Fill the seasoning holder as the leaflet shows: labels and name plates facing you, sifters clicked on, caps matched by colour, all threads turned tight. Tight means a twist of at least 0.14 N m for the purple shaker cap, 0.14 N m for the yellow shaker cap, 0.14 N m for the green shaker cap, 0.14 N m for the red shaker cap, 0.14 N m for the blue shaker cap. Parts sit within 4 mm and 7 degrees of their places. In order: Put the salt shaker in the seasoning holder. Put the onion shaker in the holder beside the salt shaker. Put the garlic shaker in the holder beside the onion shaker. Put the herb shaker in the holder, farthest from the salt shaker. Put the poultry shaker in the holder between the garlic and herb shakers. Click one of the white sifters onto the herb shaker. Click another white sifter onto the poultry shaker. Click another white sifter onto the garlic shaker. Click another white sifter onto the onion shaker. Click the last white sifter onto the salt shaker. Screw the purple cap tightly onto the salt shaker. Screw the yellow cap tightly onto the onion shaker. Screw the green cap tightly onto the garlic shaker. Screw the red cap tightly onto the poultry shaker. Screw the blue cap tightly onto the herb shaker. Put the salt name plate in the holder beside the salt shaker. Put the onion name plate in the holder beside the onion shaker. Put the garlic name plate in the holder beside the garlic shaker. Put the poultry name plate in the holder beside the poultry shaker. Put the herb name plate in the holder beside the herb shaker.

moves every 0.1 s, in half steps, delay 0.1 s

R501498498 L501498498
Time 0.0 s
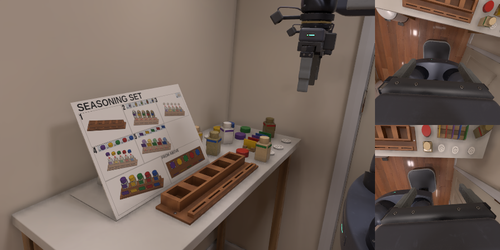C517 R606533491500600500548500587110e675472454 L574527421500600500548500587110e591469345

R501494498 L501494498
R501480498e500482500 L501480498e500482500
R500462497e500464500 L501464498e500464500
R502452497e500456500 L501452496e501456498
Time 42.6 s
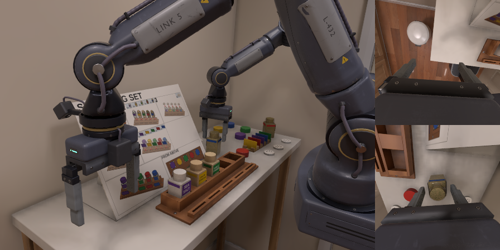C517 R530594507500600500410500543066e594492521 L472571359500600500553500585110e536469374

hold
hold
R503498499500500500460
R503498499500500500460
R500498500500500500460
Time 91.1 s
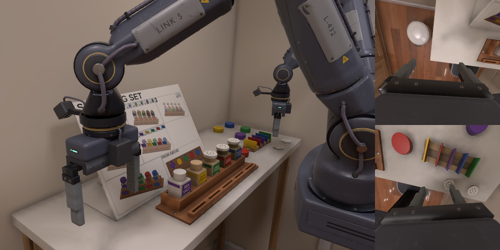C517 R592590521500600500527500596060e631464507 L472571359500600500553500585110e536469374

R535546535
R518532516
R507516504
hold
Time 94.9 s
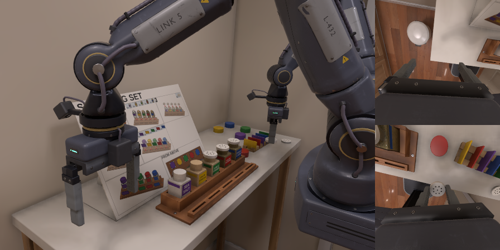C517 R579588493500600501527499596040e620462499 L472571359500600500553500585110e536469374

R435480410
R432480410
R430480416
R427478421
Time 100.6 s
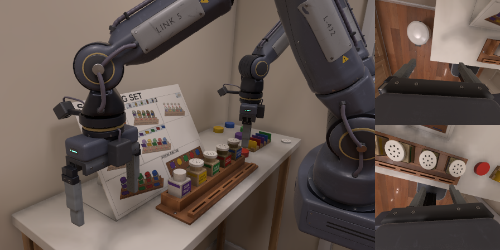C517 R553579465499600500527500596060e601464486 L472571359500600500553500585110e536469374

R581514577
R579514580
R576512581
R576514585
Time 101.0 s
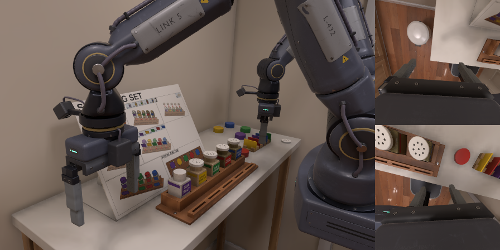C517 R570582483500600500527500596060e615462494 L472571359500600500553500585110e535469374

R574514589
R570514591
R569514592
R563512591
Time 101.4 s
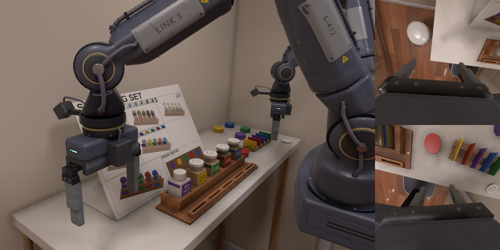C517 R585586502500600499527501596060e627461500 L472571359500600500553500585110e535469374

R560512594
R558514595
R558514595
R558514598
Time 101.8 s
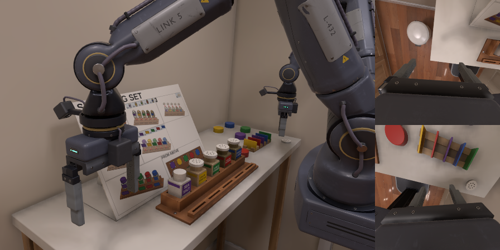C517 R598589522500600499527501596060e635463505 L472571359500600500553500585110e535469374

R557516596
R555520591
R546530573
R532536550
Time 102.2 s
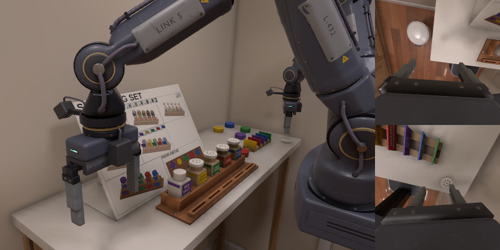C517 R610593543500600499527501596060e638467512 L472571359500600500553500585110e535469374

R517528525
R506516509
R500506500
hold
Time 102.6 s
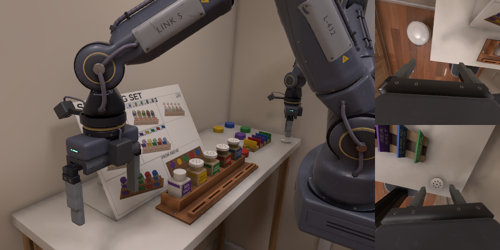C517 R613599548500600500527500596060e637471518 L472571359500600500553500585110e535469374

hold
hold
hold
R502516497
R501534496
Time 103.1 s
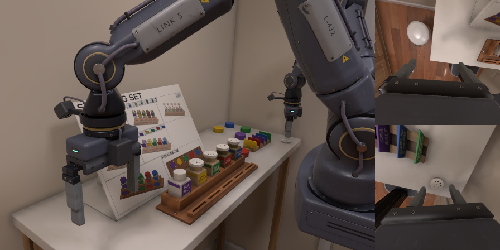C517 R613599548500600500527500596060e636471518 L472571359500600500553500585110e535469374

R501538498
R501532498
R501518498
hold
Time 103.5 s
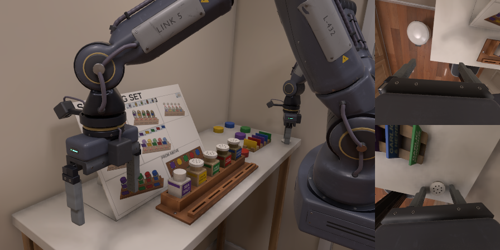C517 R613607547500600500527500596060e633476523 L472571359500600500553500585110e535469374

hold
R503498499500500500460
R503498499500500500460
R501498498500500500460
hold
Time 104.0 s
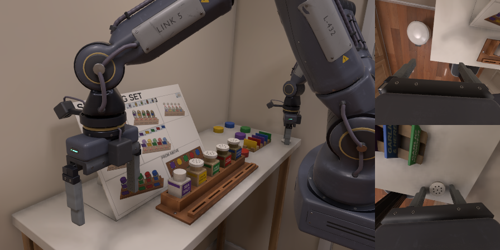C517 R613607547500600500527500596055e633476523 L472571359500600500553500585110e535469374

R501500498500500500460
R503500499500500500490
R503500499500500500490
R501500498500500500490
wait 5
R497468493
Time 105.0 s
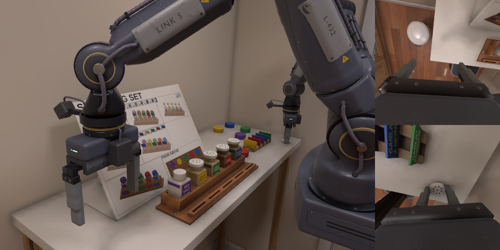C517 R613607547500600500527500596040e633476523 L472571359500600500553500585110e535469374

R490436482
R478422460
R467428438
R456444424
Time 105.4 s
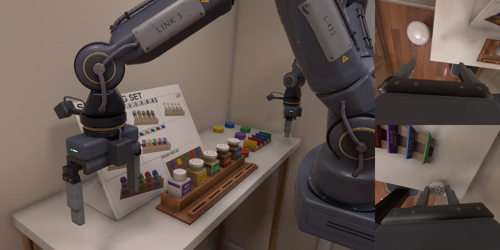C517 R610596543500600500527500596040e636469515 L472571359500600500553500585110e536469374

R450458415
R448470411
R447478408
R447486408
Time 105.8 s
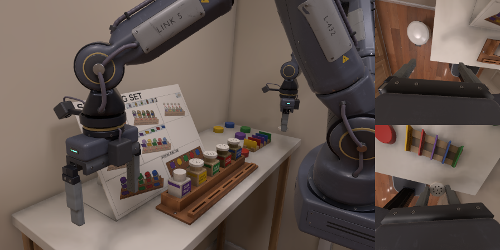C517 R599586525500600500527500596040e637462504 L472571359500600500553500585110e535469374

R445490405
R445492409
R443492408
R440492409
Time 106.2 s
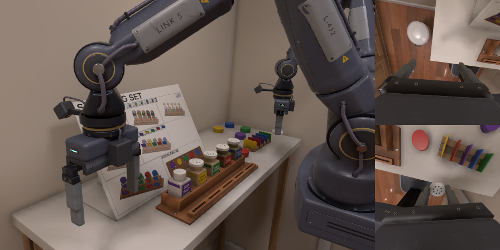C517 R587583505500600500527500596040e632460500 L472571359500600500553500585110e535469374

R438492412e447504487
R435492412e442506483
R434492414e439508477
R431490415e435508472
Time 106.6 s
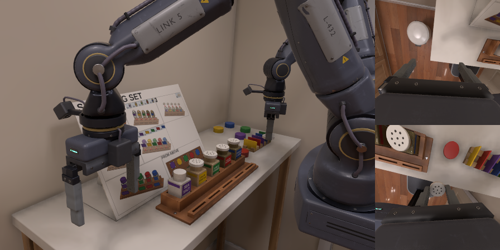C517 R573582485500600500527500596040e620461496 L472571359500600500553500585110e536469374

R430492416e434510469
R428492420
R427492421
R424490422
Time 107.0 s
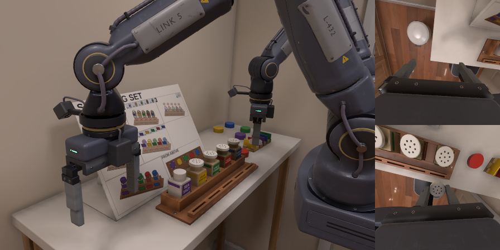C517 R558580467501600500527500596040e605463489 L472571359500600500553500585110e536469374

R424492426
R418492428
R419492430
R420490432
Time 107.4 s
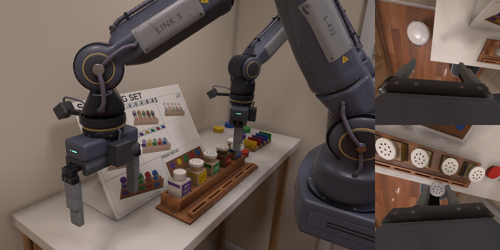C517 R540578450501600500527500596040e592469479 L472571358500600500553500585110e536469374

R419490430
R419494433
R419496433
R418496432
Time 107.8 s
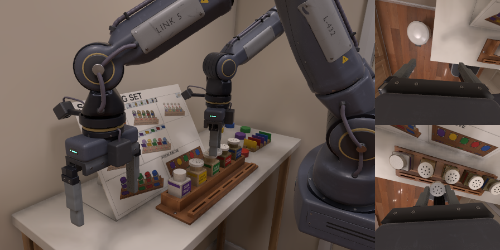C517 R522577435501600500527500596040e579477469 L472571358500600500553500585110e536469374

R419498433
R433508445
R450514460
R473514480
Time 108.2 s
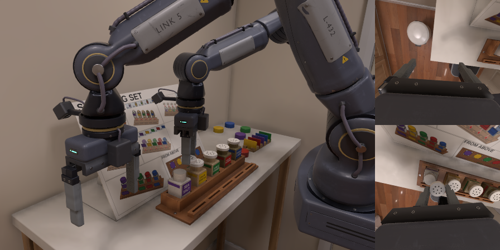C517 R505577421501600500527500596040e569491457 L472571358500600500553500585110e536469374

R493512493
R502508501
R503504502
hold
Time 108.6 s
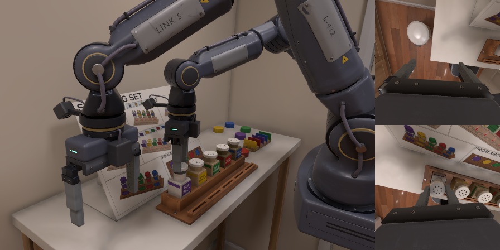C517 R501580418500600500527500596040e566496454 L472571359500600500553500585110e536469374

hold
hold
R503502499
R504504501
R504506501
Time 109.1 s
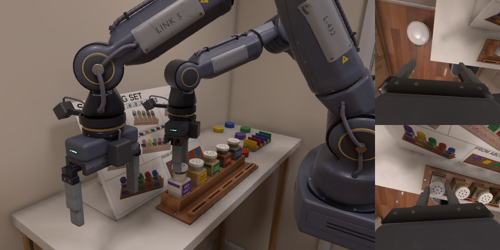C517 R501581418500600500527500596040e566496454 L472571359500600500553500585110e536469374

R503508502
R503510502
R502510501
R503510499
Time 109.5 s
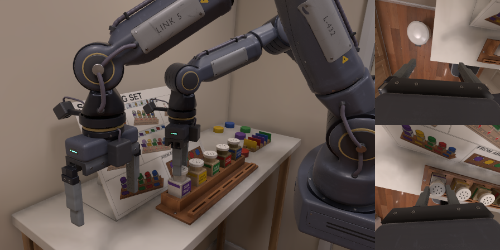C517 R501583418500600500527500596040e566497454 L472571359500600500553500585110e536469374

R503510499
R504512501
R504518501
R504522501
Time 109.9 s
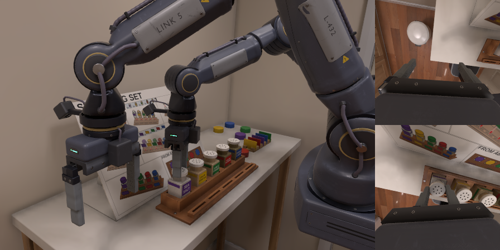C517 R501584418500600500527500596040e565497453 L472571359500600500553500585110e536469374

R504524501
hold
hold
hold
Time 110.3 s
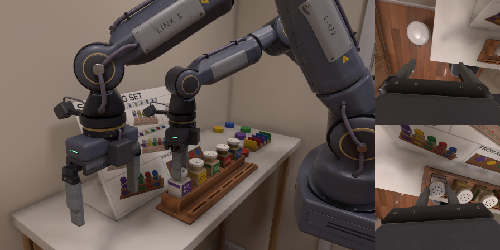C517 R501585418500600500527500596041e565498453 L472571359500600500553500585110e535469375

R504508501
R503500499500500500520
hold
hold
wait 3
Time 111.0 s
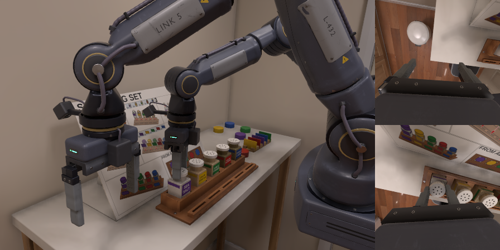C517 R501585418500600500527500596040e565498453 L472571359500600500553500585110e536469374

hold
hold
R503498502
hold
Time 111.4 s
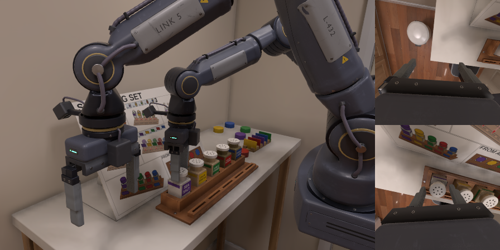C517 R501585418500600500527500596061e565498453 L472571358500600500553500585110e536469374

R503492502
R508468513
R516442527500498500500
R528442556500492500500e524452551
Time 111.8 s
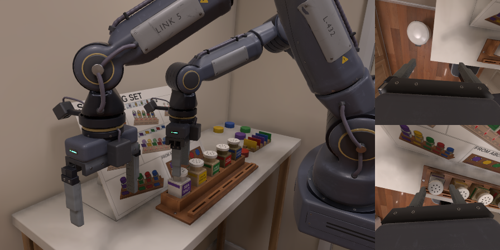C517 R501581420500600500526500596061e566495454 L471571358500600500553500585110e536469374

R540456581500484500500
R545474596500478500500
R548486598501472498506
R550498602501468498500
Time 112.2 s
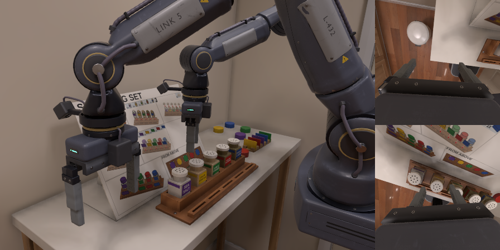C517 R510573438500600500513500599061e573484468 L472571359500600500553500585110e536469374

R548504598500468500500
R547508600500466500500
R548510598500464500500
R548510598501462498500
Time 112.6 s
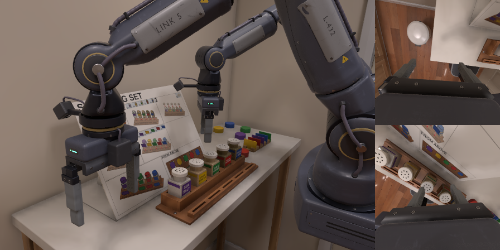C517 R520574460500600500488500599067e582477484 L472571359500600500553500585110e536469374

R549512601501460498500
R549512601500460500500
R549512601500458500500
R548510598500458500500
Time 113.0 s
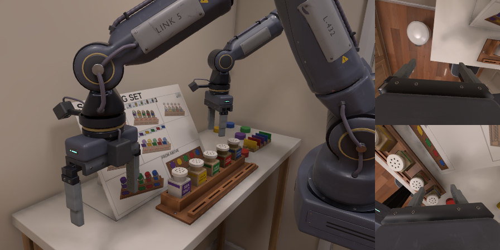C517 R530577481500600500459500591067e592475498 L472571359500600500553500585110e536469374

R549510601500458500500
R550510599500460500500
R549512601502458501500e549510553
R550512599500460500500
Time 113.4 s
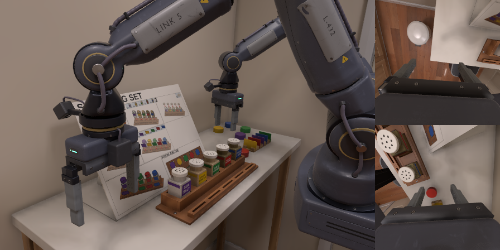C517 R540579503500600499432500574067e603475510 L472571359500600500553500585110e536469374

R547512600500462500500
R547512597502464501500
R548512598503464499500
R548516598501468498500
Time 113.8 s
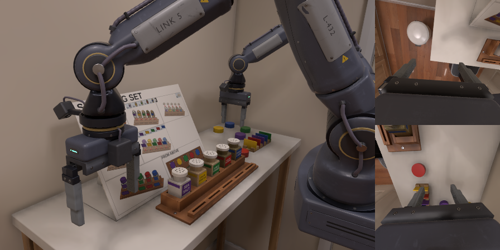C517 R550582525500600500414500551067e613478520 L472571359500600500553500585110e535469374

R547520597500472500500
R547526597500474500500
R544532591502476501500
R535540568502484501500
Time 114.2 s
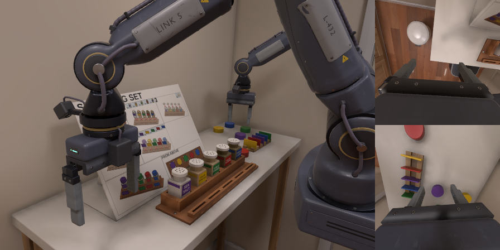C517 R560587546500600499405500532067e621483527 L472571359500600500553500585110e535469374

R525544550
R512532522500498500500
R505516508
R503506499
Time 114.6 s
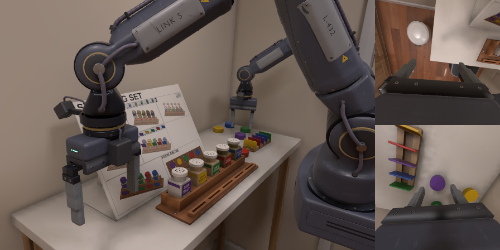C517 R564595555500600499404500526067e622489532 L472571359500600500553500585110e536469374

hold
hold
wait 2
R501520498
R501542498
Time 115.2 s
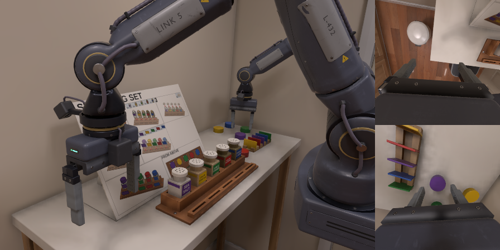C517 R564596555500600500404500527067e622489533 L472571359500600500553500585110e536469374

R501546498
R501538498
R503522499
hold
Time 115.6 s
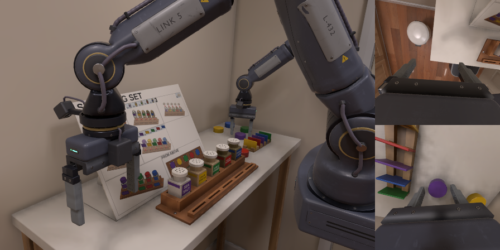C517 R564605555500600500404500527067e619494535 L472571359500600500553500585110e536469374

hold
R501498498500500500460
R501498498500500500460
R501500498500500500460
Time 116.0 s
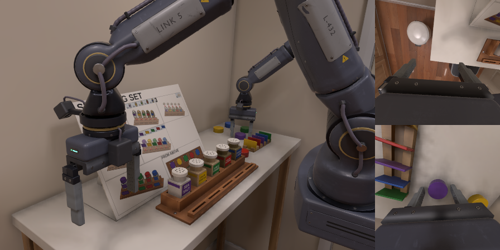C517 R564606555500600500404500527064e619494535 L472571359500600500553500585110e536469374

R501500498500500500460
R501500498500500500490
R501500498500500500490
R501500498500500500490
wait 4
R501468496
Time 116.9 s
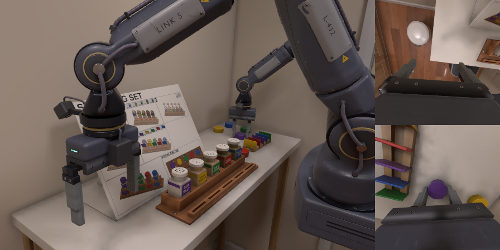C517 R564606555500600500404500527047e619494535 L472571359500600500553500585110e536469374

R497434491500498500500
R490414475500492500500
R482412455500484500500
R473422439500478500500
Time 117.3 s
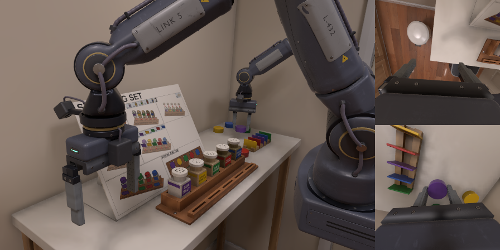C517 R563594552500600500403500524047e622488532 L472571359500600500553500585110e536469374

R467438426500476500500
R463454414500472500500e488482478
R459466409500470500500
R459478406498468499500
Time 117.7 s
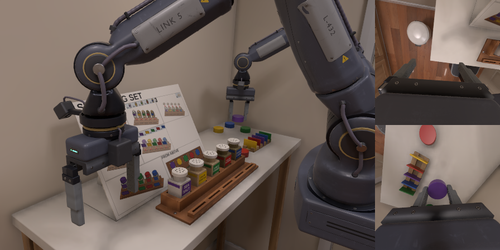C517 R555580537500600500400500506047e621480525 L472571359500600500553500585110e536469374

R456486402498466499500
R458492406500464500500
R456494402499462502500
R458496403499462502500
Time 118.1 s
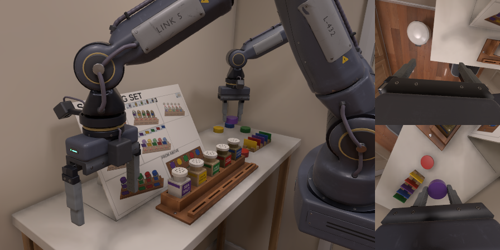C517 R546577516501600500402501480047e614479521 L472571359500600500553500585110e536469374

R460496404500462500500
R457494401500460500500
R457496405499460502500
R457496405499460502500
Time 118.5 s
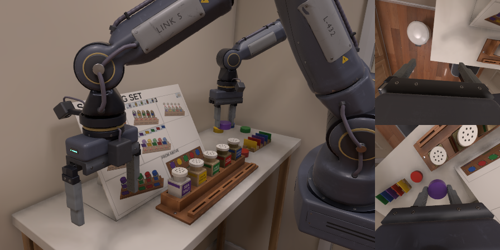C517 R536576494501600500412501452047e602481517 L472571359500600500553500585110e536469374

R458496403499458502500
R458494403500460500500
R458494403500462500500e435530460
R456494402499462502500
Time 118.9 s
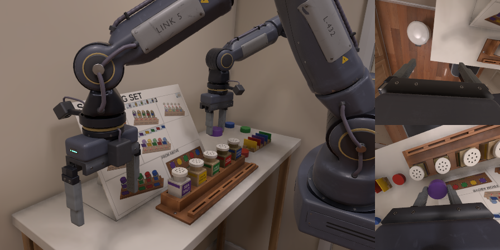C517 R526575474500600500431500428047e589485509 L472571359500600500553500585110e536469374

R458496403499464502500
R458496406499466502500
R458496406499468502500
R460498404500470500500
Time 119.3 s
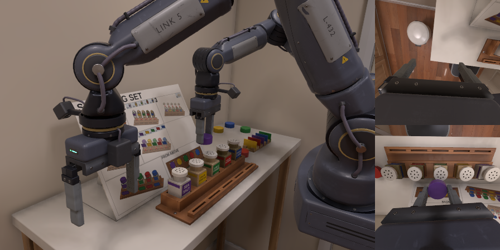C517 R516575452500600500453500412047e576492498 L472571358500600500553500585110e536469374

R460498404500472500500
R458500403499474502500
R459504409501478503500
R466512423501486503500
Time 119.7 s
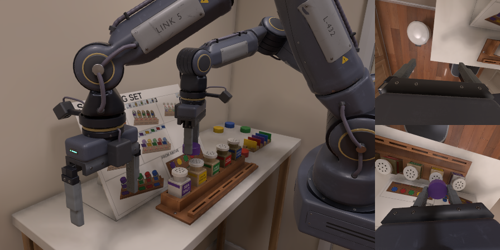C517 R506574431501600500474500404047e565499480 L472571358500600500553500585110e536469374

R475518443499494502500
R487516468499498502500
R498512492
R502506501
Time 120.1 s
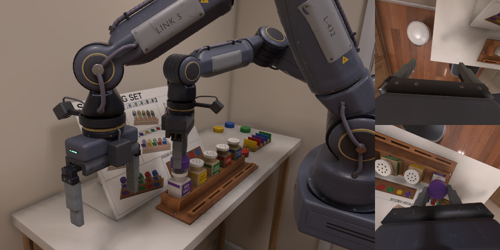C517 R500578418500600500480500402047e560506467 L472571358500600500553500585110e536469374

R503504502
hold
hold
hold
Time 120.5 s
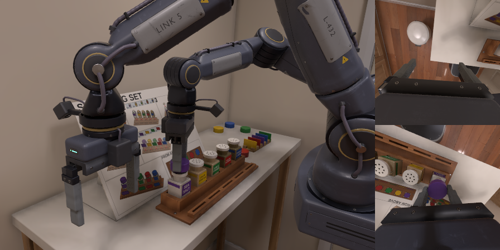C517 R500579418500600500480500402047e560506467 L472571359500600500553500585110e536469374

R504500501
R504502501
R503506502
R503508502
R503510502
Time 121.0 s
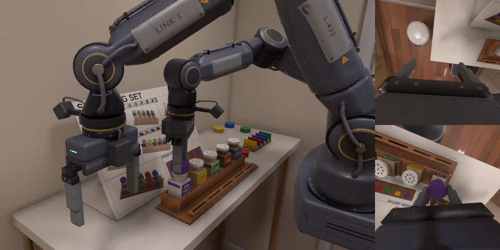C517 R501581418500600500480500402047e560507468 L472571359500600500553500585110e536469374

R503510499
R503510499
R503510499
R503510502
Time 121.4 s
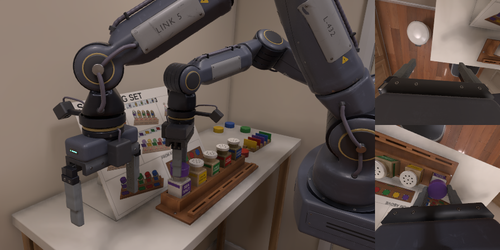C517 R501583418500600500480500402047e560508468 L472571359500600500553500585110e536469374

R503510502
R504506501
R503498499
hold
hold
